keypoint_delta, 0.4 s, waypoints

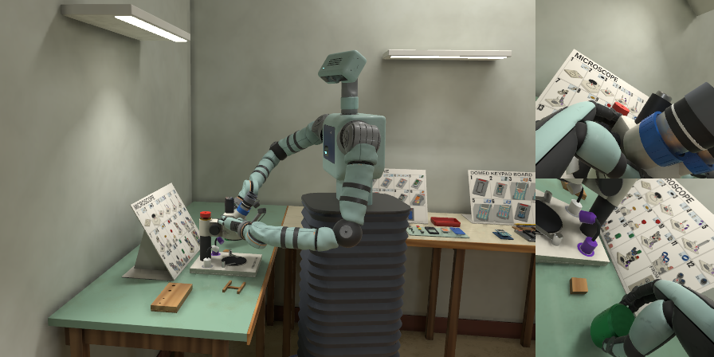R -151 563 1864, 0 100 0, -92 0 -40, 38, tips 12 14 104, 21 65 105, 5 65 105. L -116 441 1606, -1 13 99, 99 12 -1, 72, tips 12 4 105, 20 -82 106, 5 -79 107. Base. Camera 631, 0 17 98, 100 -2 0

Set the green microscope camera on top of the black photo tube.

R504365449481501503516501499t502527493i498485497m500486496 L500500500486498500515501500t499471501i500513502m499519498 B500500500
